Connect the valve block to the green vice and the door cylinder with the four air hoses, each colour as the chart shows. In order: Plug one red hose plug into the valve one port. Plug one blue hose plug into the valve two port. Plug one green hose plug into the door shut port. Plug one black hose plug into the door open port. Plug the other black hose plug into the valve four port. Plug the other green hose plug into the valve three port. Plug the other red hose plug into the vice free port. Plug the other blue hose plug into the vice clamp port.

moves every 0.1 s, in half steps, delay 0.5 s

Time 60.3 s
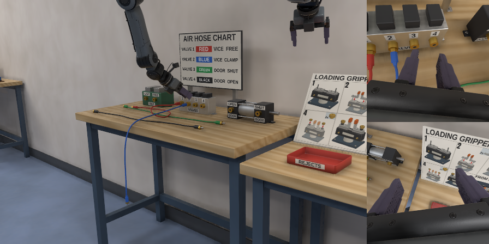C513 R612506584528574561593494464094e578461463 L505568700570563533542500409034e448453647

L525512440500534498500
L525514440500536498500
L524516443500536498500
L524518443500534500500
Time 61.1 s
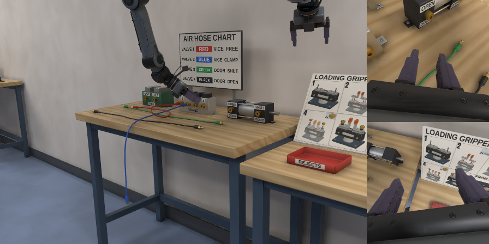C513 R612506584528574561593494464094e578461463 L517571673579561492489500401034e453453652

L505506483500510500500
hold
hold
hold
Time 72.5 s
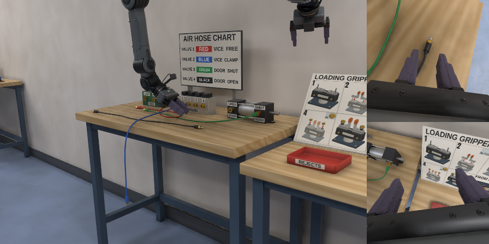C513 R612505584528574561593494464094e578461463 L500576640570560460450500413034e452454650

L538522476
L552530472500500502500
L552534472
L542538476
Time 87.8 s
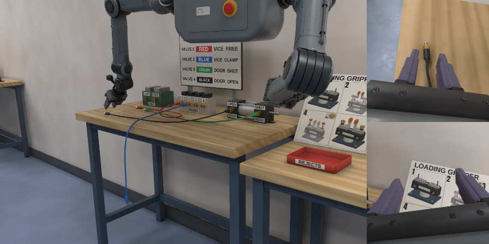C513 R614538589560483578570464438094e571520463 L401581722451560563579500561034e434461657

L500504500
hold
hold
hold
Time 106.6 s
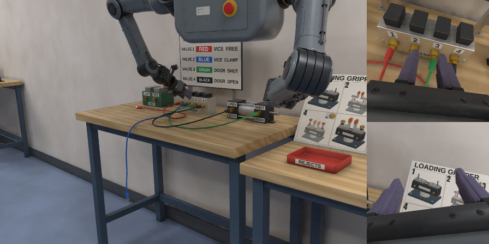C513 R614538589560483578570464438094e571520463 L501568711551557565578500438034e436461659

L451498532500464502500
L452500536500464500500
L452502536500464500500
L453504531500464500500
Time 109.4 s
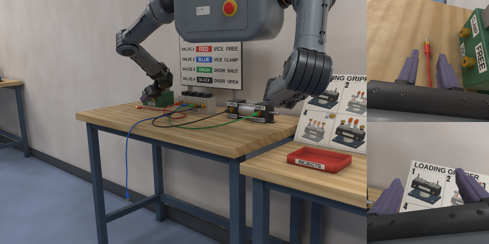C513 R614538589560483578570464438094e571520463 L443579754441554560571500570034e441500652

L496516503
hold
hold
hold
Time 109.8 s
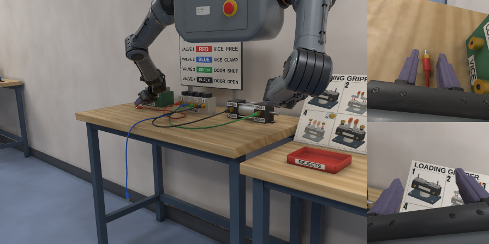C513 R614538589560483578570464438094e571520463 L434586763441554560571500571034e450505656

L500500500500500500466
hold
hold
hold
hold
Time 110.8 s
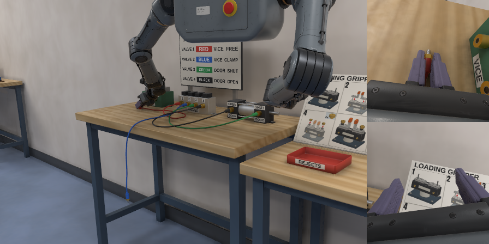C513 R614538589560483578570464438094e571520463 L433589764441554560571500570014e454508657

L513446483498522502500
L512466490497530505500
L509484496497534505500
L506494501496536503500
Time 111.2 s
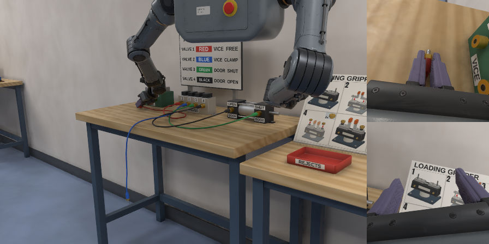C513 R614538589560483578570464438094e571520463 L434586763441554560571500570014e450506656

L507496503498536502500
L506498501499536504500
L506500501499536504500
L506498501499536504500
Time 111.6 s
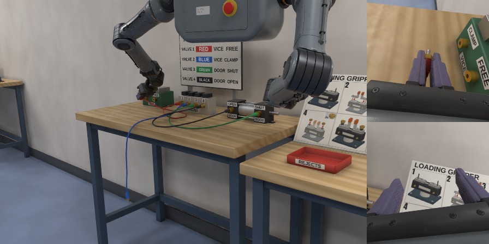C513 R614538589560483578570464438094e571520463 L437575759452554569583503555014e436489654

L504496501499536504500
L504496499501534504500
L506498499501534504500
L506498499501536506500
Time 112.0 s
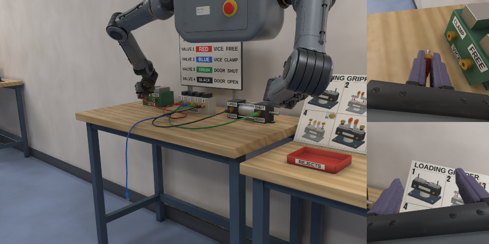C513 R614538589560483578570464438094e571520463 L438574759468554578594506534014e434482654

L506498499501536506500
L506498499501536504500
L506498499501534504500
L506500497501534504500
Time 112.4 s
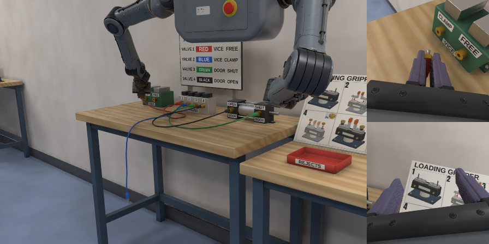C513 R614538589560483578570464438094e571520463 L440573759491553584599510504014e432476654

L506500497501536504500
L506498497503536504500
L506498497503534504500
L506498497503534504500
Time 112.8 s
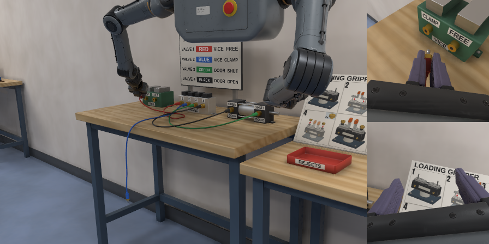C513 R614538589560483578570464438094e571520463 L441573759510553584597514480014e432477654

L511508502503534504500
L521520512503530504500
L528528521502522502500
L529530525500512500500
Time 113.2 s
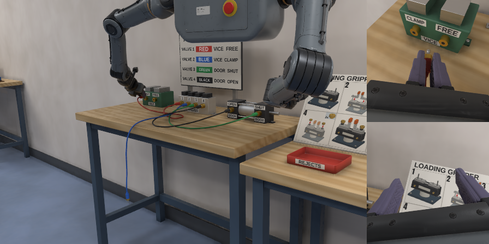C513 R614538589560483578570464438094e571520463 L442573758531553579587517455014e432481652

L522522518
L510510508
hold
hold
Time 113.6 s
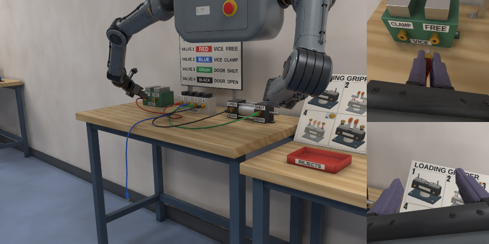C513 R614538589560483578570464438094e571520463 L445575759548552570573521435014e436491652

hold
L507500507502500500500
L515498513
L517498517
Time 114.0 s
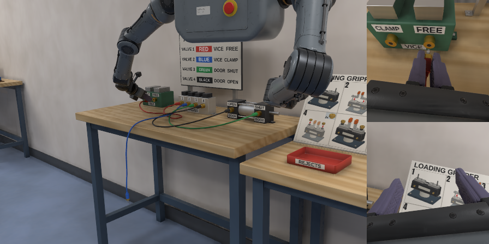C513 R614538589560483578570464438094e571520463 L450579763552552568569521431014e443499656

L517498517
L522498518
L527494523
L532492527
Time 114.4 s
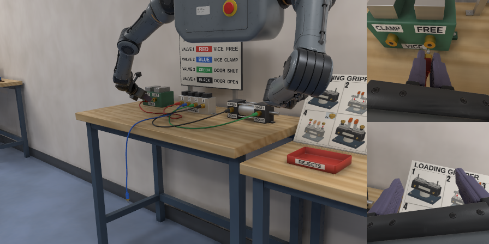C513 R614538589560483578570464438094e571520463 L450579764552552568569521431014e444499656

L534492528
L520494519
L505494507
L500496500
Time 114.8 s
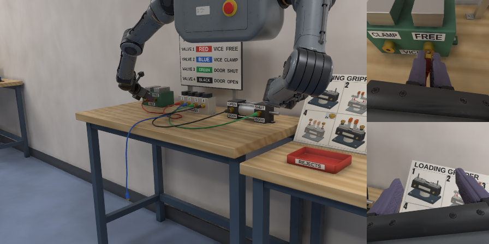C513 R614538589560483578570464438094e571520463 L453580766552552568569521431014e447500658

L495498497
hold
L498498498
hold
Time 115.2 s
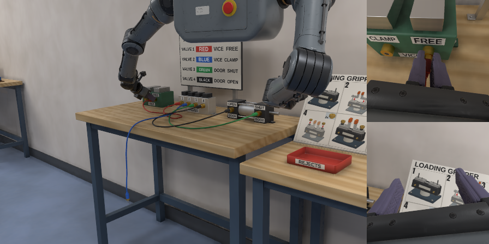C513 R613538589560483578570464438094e571520463 L455580768551554567569521431014e448499659

hold
L496498499500502500540
L496498499500502500540
L495498497502500500540
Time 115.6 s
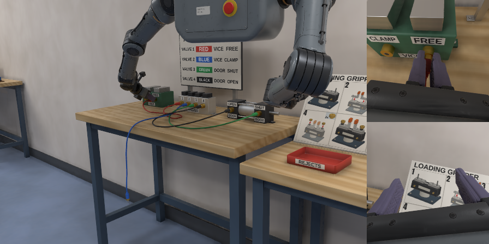C513 R614538589560483578570464438094e570520463 L455580768552552568569521431014e448501659

L495498497502500500540
L495498497500500500540
L498500498500500500529
hold
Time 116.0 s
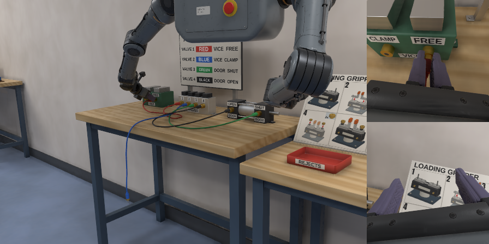C513 R614538589560483578570464438094e571520463 L455580768552552567569521430014e449501659

hold
R502492498502502498500 L495490495
R503474493505508495500 L488470488
R502456489511514492500 L474452481498496500500
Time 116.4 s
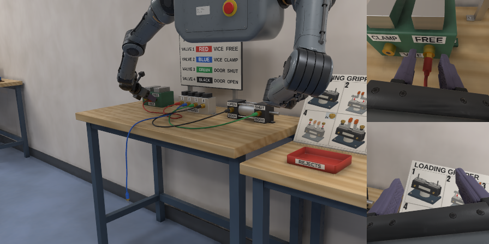C513 R614538589560483578570464438094e571519463 L454579767552552568569521431048e448501658

R503438485514520489500 L462442471496490501500
R505428481515522485500 L456448463494480499500
R504426479515524483500 L456466460491472498500
R506424480515524483500 L455480458491468496500
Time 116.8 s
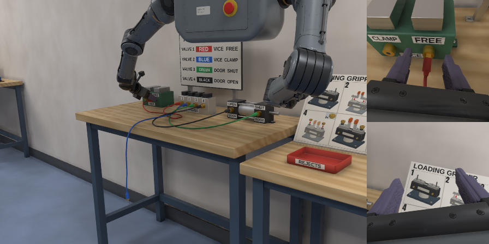C513 R615536589561481577568464437094e570519463 L453578767552551568569521431056e447500658

R505424481513524481500 L454486460491466496500
R505426481512524479500 L452488460489466496500
R503426481512524479500 L452490460489466496500
R503434483509522482500 L450490461491466496500
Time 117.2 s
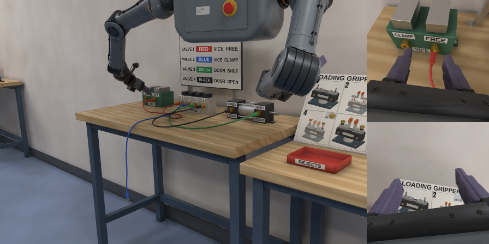C513 R615522585569467564554465424094e564519465 L444567760544554572577519439056e433481654

R501450485506516487500 L449490459491466496500
R500470490504510491500 L451490458491466496500
R499486496 L451488458491466494500
L451488458493466493500
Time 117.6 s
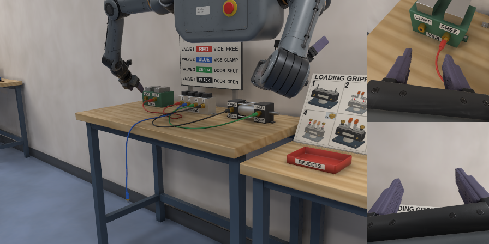C513 R616503580574450544531467411094e559521471 L433563749523560577592512463056e434459658

L451490456493464493500
L453490456493464493500
L453490454493466493500
L454494452492466491500
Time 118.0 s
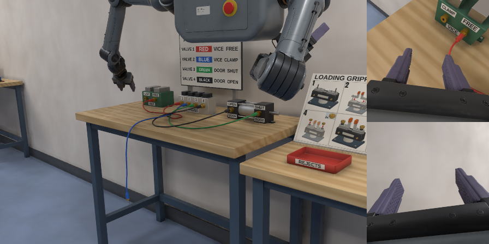C513 R616496578574443536521468408094e558522472 L423561741508563577599507485056e437451659

L455498447492466491500
L459500445492466491500
L463502442492466491500
L462506438493466493500
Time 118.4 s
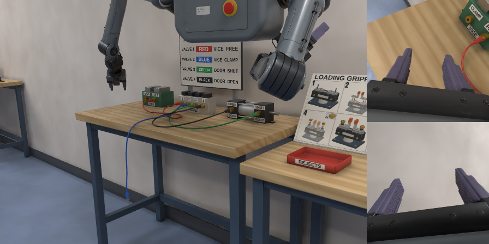C513 R616496578574443537521468408094e558522472 L412558731491568573599501512056e439442660

L463510434493466493500
L468516429492466491500
L471518424490466492500
L473522420490466492500
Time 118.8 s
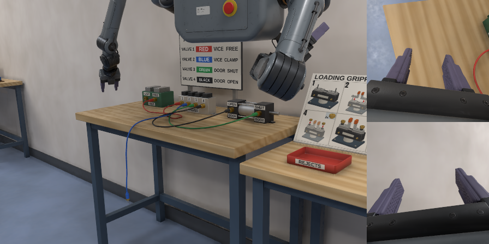C513 R616496578574443537521468408094e558522472 L402558719477573565592495538056e441436659

L476528417490468492500
L481536410490468490500
L486540405490468490500
L488544403488468490500
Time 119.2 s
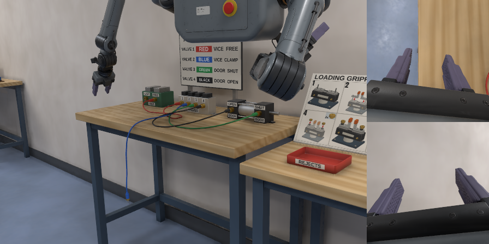C513 R616496578574443537521468408094e558522472 L395560704466578553579493561056e441434657

L491546400488468488500
L493548398490468488500
L493548400491468487500
L493548400491468487500
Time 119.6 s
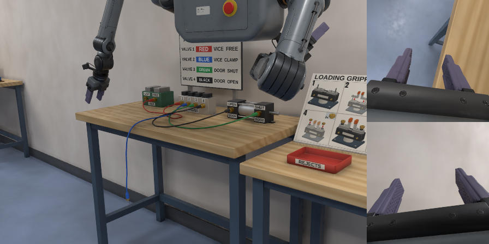C513 R616496578574443537521468408094e558522472 L390567684461584537560493579056e439435656

L493546400491468487500
L495546401493468485500
L494544403493470485500
L494538416493474487500
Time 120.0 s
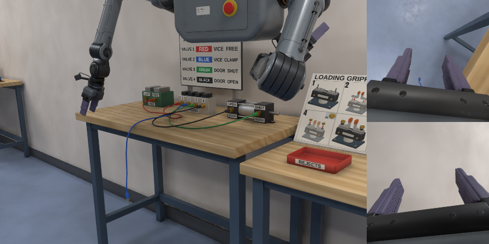C513 R616496578574443537521468408094e558522472 L388578662462590520538495592056e436441655

L496528438496480491500
L499518464499488494500
L499506486500494498500
hold
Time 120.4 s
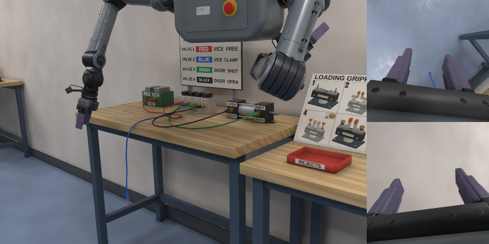C513 R616496578574443537521468408094e558522472 L386589637470595505511498599056e431454653

L500500502
hold
hold
Re506506501
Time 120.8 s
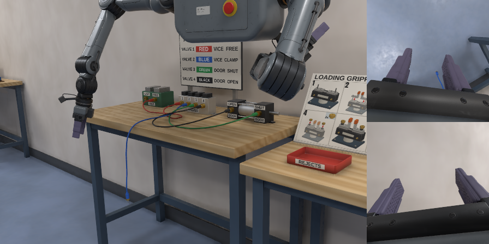C513 R616496578574443537521468408094e558522472 L386594627474597500500500600056e429459652

R500508500e506514501 L500508500e500508502
R502522500e502522500 L500520500e500522502
R502534500e500534500 L500534500e500534500
R500544500e500540500 L500546500e500544498
R500552500e498542502 L500552500e498550498
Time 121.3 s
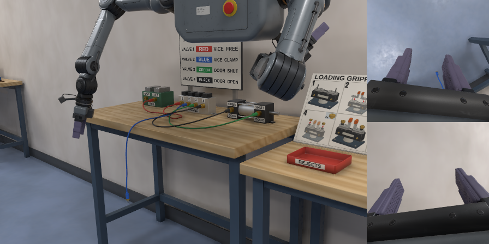C513 R616496578574443537521468408094e558522472 L386594627474597500500500600056e429459652

R500548500e498540502 L498546500e500546498
R500542500e498540500 L500540500e500542500
R500538500e500540500 L500538498e500538500
R500540500e500540500 L500540500e500540500
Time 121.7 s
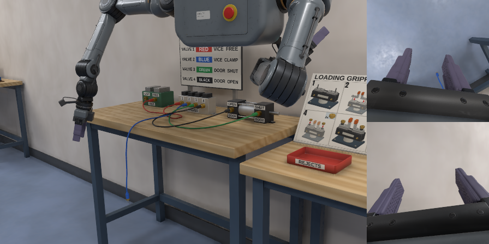C513 R616500578574443537521468408094e559527472 L386598627474597500500500600056e429464652

R500538500e500540500 L500538500e500538500
R500538500e500540500 L500538500e500540500
R500540500e500540500 L500540500e500540500
R500536500e502540500 L500536500e500538500
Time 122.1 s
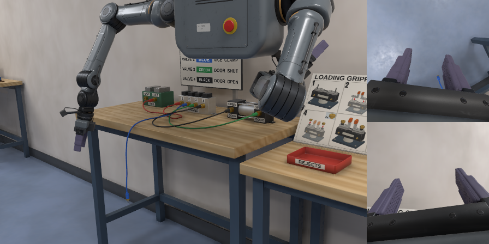C513 R616511578574443537521468408094e559536473 L386609627474597500500500600056e429475652

R500526500e504540497 L500526500e503528504
R500512500e502524500 L500512500
hold
hold
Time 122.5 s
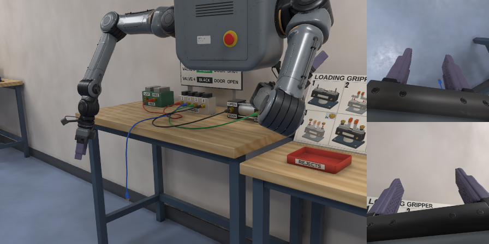C513 R616520578574443537521468408094e559546473 L386618628474597500500500600056e429483652

hold
R500502500
hold
L506510501501494494500
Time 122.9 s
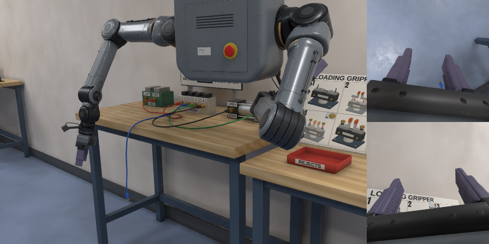C513 R616526578574443537521468408094e559553472 L386624627474597500500500600056e430490652

L517522503500486488500
L525530503501478484500
L531534504502474479500
L533536504504472477500
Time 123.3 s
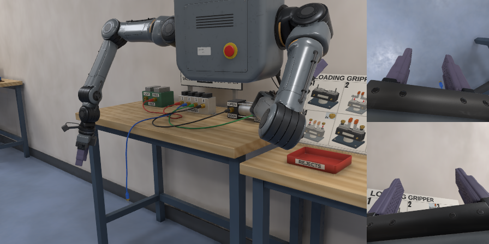C513 R616526578574443537521468408094e559553472 L386624627474597500500500600056e429489652

L532536506506472477500
L532538506506472478500
L532538506506472478500
L532536508508472478500
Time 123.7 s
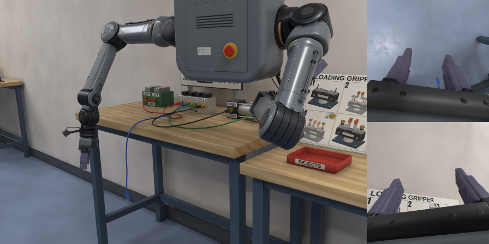C513 R616526578574443537521468408094e559553472 L390629628484599498487500599056e429492652

L532534508510472480500
L530536509512472479500
L530536509512474479500
L530536509513474481500
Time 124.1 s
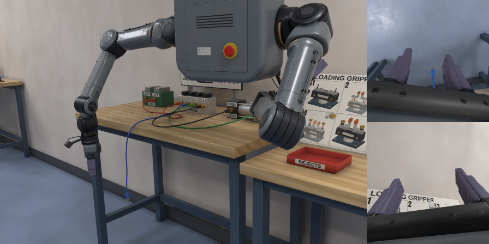C513 R616526578574443537521468408094e559553472 L398638630504600501463500593056e427503648

L530534510515472483500
L530534510515472483500
L529534511517472484500
L527534511517472484500
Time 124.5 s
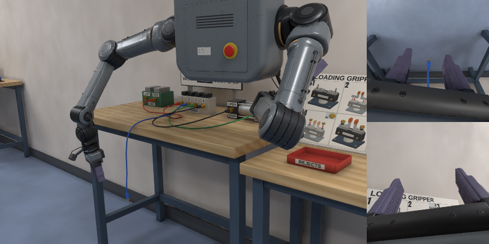C513 R616526578574443537521468408094e559553472 L404645631517598511446500584056e426511644

L527534511517472484500
L527534511520472486500
L527534511520472488500
L524530510517474491500
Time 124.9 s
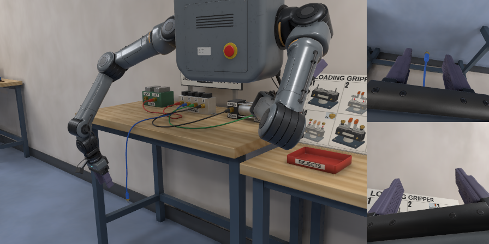C513 R616526578574443537521468408094e559553472 L411653634526593526430500571056e426523636

L518524509515478493500
L509514506511488496500
hold
hold
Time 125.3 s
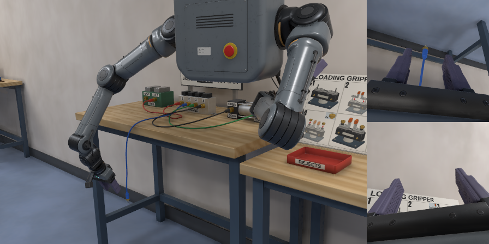C513 R616526578574443537521468408094e559553473 L418661637529584547414500552056e427538621

hold
L509516515500500500480
L518532529
L522540539
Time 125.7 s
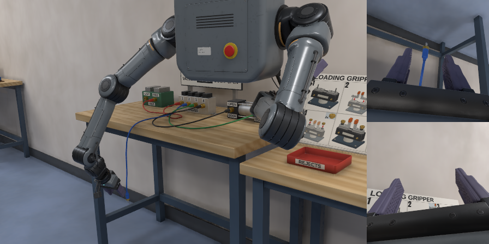C513 R617526578574443537521468408094e559553472 L421665638527579556410500543056e430544614

L520542543
L517534537
L514524530
L511518526
